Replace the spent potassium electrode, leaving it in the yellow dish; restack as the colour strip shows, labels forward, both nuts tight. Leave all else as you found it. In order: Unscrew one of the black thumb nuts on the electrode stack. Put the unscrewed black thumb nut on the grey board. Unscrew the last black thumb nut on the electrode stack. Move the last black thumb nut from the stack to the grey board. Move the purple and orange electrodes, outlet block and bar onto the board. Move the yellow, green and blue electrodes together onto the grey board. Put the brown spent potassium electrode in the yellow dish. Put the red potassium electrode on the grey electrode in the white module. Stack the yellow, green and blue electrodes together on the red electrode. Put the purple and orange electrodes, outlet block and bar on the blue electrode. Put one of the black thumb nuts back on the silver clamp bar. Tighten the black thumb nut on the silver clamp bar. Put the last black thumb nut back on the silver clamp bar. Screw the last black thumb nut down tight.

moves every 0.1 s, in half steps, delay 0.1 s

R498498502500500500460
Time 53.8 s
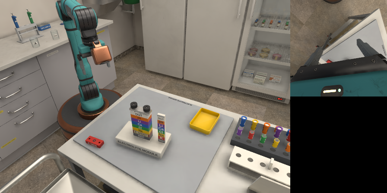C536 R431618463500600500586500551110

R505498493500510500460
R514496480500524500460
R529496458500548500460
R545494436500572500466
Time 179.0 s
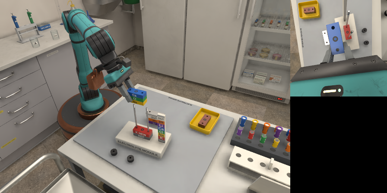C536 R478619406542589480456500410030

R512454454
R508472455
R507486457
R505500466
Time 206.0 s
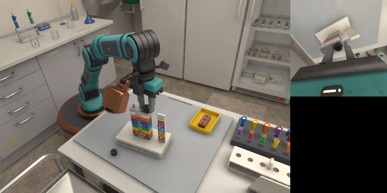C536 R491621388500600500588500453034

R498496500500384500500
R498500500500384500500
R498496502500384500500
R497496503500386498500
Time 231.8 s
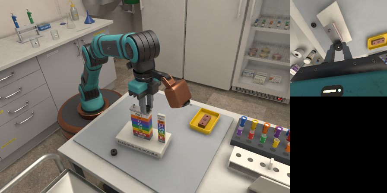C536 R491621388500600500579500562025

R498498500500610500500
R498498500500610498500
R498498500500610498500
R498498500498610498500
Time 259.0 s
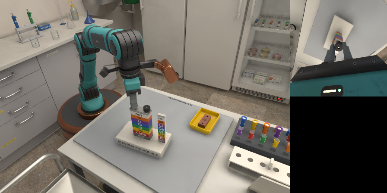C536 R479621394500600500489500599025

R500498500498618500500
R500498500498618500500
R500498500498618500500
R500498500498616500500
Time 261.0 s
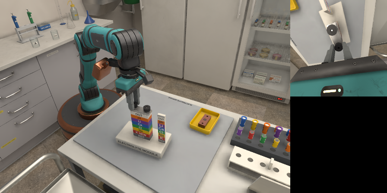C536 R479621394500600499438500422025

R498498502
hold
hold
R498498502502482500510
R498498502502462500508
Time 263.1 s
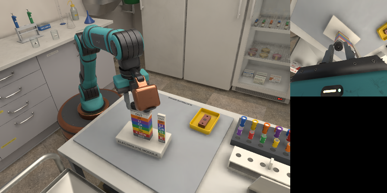C536 R479621394499600500587500549033

R498496502500384498500
R500498500500384500500
R500498502500382500500
R498498502500382500500
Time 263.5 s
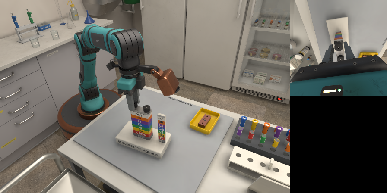C536 R479621394500600500527500596033

R498498502502382500500
R498498502502382500500
R500498500500382500500
R498496502500382500500
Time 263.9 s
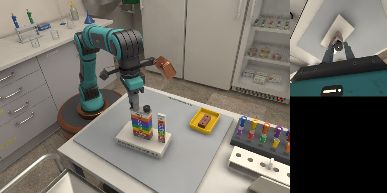C536 R479621394500600500450500587033

R498496502500384500500
R498498502500390502500
R498498502500426502500
hold
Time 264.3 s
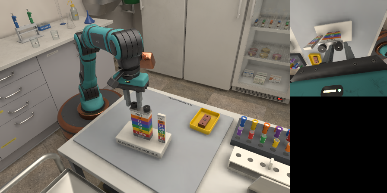C536 R479621394500600500404500527033

R500498502500494500500
hold
hold
R498496502500518500467
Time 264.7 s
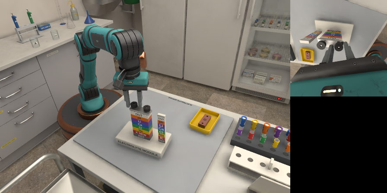C536 R479621394500600500401500513033

R498496502500540500500
R498498500500572500500
R498498502500598500500
R500498502500614500500
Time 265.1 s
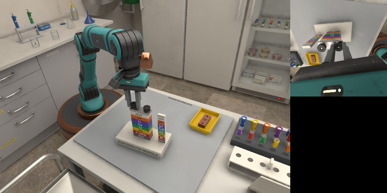C536 R479621394500600500410500544023

R500498502500618500500
R500498502500618500500
R500498502500618500500
R500498500500618500500
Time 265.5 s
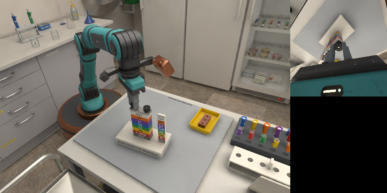C536 R479621394500600500459500591023

R500498500498618500500
R500498500498618500500
R500498500500618500500
R500498500500618500500
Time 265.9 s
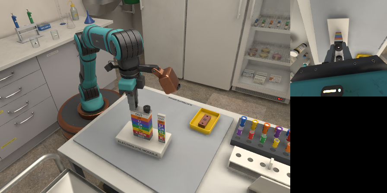C536 R479621394500600500545500590023

R500498500500618500500
R500498500500618500500
R500498500500616500500
R500498500500616500500
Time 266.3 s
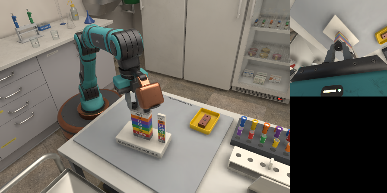C536 R479621394500600500595500531023

R500498500500618500500
R500498500500618500500
R500498500500618500500
R500498500500618500500
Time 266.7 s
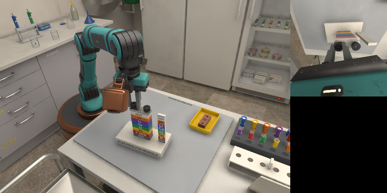C536 R479621394500600500589500455023

R500498500500618500500
R498498500498618500500
R498498500498618500500
R498498500500618500500
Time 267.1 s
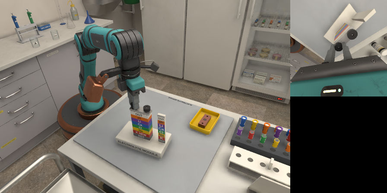C536 R479621394500600500540500408023

R498498500500618500500
R498498500500618500500
R498498500500610500500
R498498500500574500500
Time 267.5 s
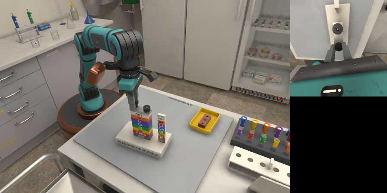C536 R479621394500600500454500411023

hold
hold
hold
R498498502500482500510
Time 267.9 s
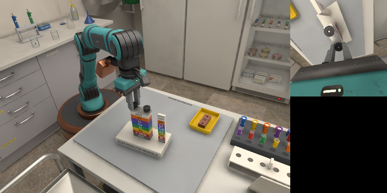C536 R479621394500600500435500424023

R498498502500460500500
R498498502500428500500
R498496502500402500500
R498496502500386500500
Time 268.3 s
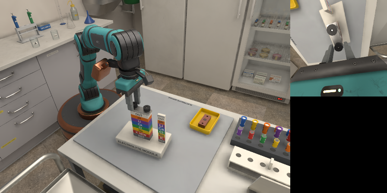C536 R479621394500600500455500411033

R500496502498382500500
R500498502498380498500
R498496502500380498500
R498498502500382500500
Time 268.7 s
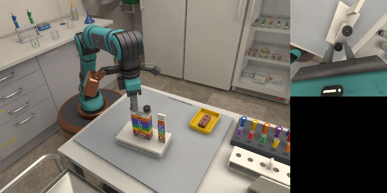C536 R479621394500600500531500405033

R498498500498382500500
R498498502498382500500
R498496502500382498500
R498496502500382500500
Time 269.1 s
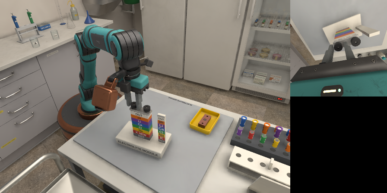C536 R479621394500600500589500455033

R498498502500382500500
R498496502500382498500
R498496502500382498500
R498498500500382498500
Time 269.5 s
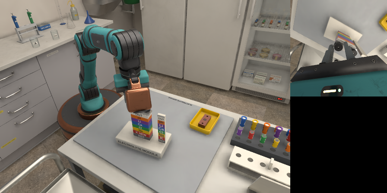C536 R479621394500600500591500541033

R500498502500382500500
R500498502500382500500
R498498502500382500500
R498496502500382500500
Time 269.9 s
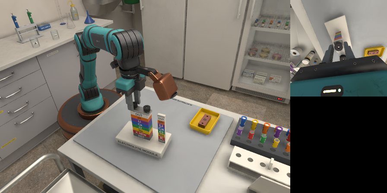C536 R479621394500600500544500590033

R498496502502382500500
R500498502502382500500
R498498500502382500500
R498498502500382500500
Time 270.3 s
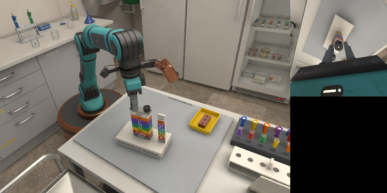C536 R479621394500600500457500591033

R498496502500382500500
R498498502500382500500
R498498502500390500500
R498498502500426500500
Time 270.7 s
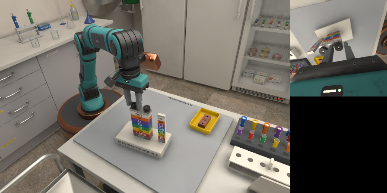C536 R479621394500600500406500534033

R498496502500466500500
hold
hold
hold
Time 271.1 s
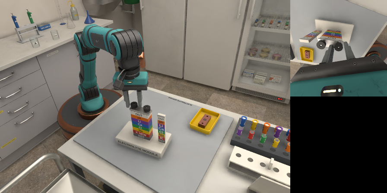C536 R479621394501600500401501510033

R500498502500518502467
R500498502500540500500
R500498502500574500500
R500498502500602500500
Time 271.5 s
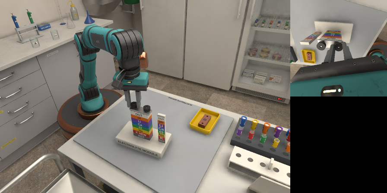C536 R479621394500600500402500521024

R500498502500618500500
R500498502500622500500
R500498502500622500500
R500498502500622500500
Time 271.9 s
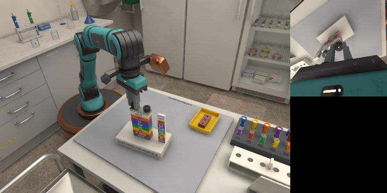C536 R479621394500600500441500581024

R500498500500622500500
R500498500500620500500
R500498500498620500500
R500498500498622500500
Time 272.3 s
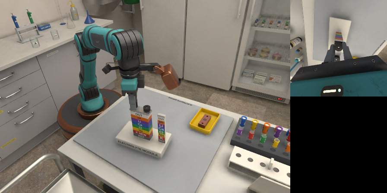C536 R479621394500600501518500598024

R500498500498622500500
R500498500498622500500
R500498500498622500500
R500498500498622500500
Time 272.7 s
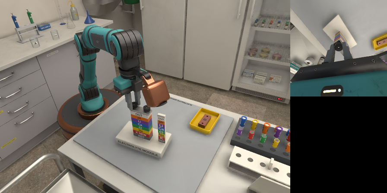C536 R479621394500600501584499555024

R500498500498622500500
R500498500498622502500
R500498500498622502500
R500498500498622502500
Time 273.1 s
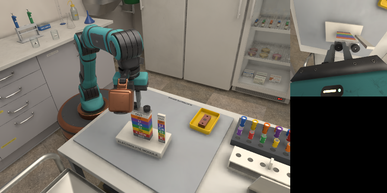C536 R479621394501600501597500477024

R500498500500622502500
R498498500500622502500
R498498500500622500500
R498500500500614500500
